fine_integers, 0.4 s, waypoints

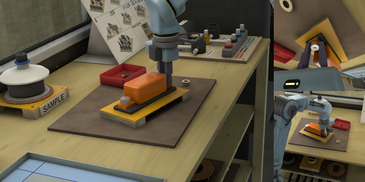R 504 -184 925, 1 0 -100, -80 59 -1, 23. Camera 97 807 1331, 42 -83 -38, -90 -43 -6
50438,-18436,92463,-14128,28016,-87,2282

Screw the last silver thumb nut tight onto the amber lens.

50399,-18306,92162,-11642,29101,-56,1710
